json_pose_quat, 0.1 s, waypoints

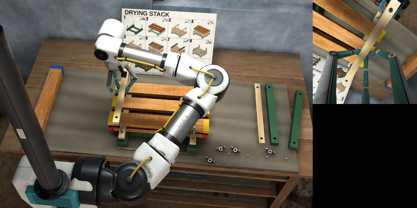R 519 -82 193, -1 -1 -100, -1 100 -1, 20, tips 0 -22 199, 9 10 197, -10 10 197. Base. Camera -348 -327 1302, 59 7 -81, 10 -99 -1
{"arm": {"position": [0.519, -0.082, 0.193], "rotation": [0.004, 0.003, -1.000, 0.007], "gripper": 0.020, "thumb": [0.000, -0.022, 0.199], "index": [0.009, 0.010, 0.197], "middle": [-0.010, 0.010, 0.197]}, "base": [0.000, 0.000, 0.000]}

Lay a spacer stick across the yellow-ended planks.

{"arm": {"position": [0.520, -0.092, 0.187], "rotation": [0.005, -0.003, -1.000, 0.023], "gripper": 0.006, "thumb": [0.000, -0.010, 0.195], "index": [0.005, 0.003, 0.195], "middle": [-0.005, 0.003, 0.195]}}
